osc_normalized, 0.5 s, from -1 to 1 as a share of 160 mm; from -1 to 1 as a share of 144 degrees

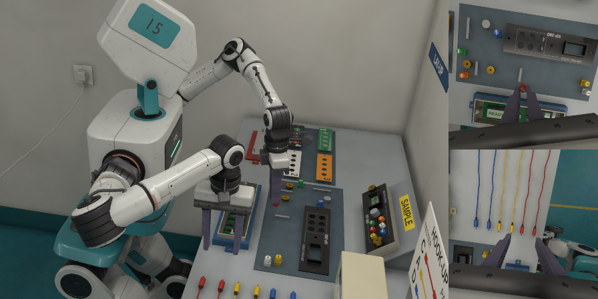R 340 -324 139, 0 0 -100, -100 2 0, 60. L 448 -11 82, 6 2 -100, 27 -96 0, 15. Base. Camera 461 -1283 955, -11 86 -50, 99 16 5

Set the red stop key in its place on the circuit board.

[0.000, 0.000, 0.000, 0.000, 0.000, 0.000, 0.06, -0.621, -0.331, -0.033, 0.000, 0.000, 0.160, 0.82, 0.000, 0.000, 0.000]
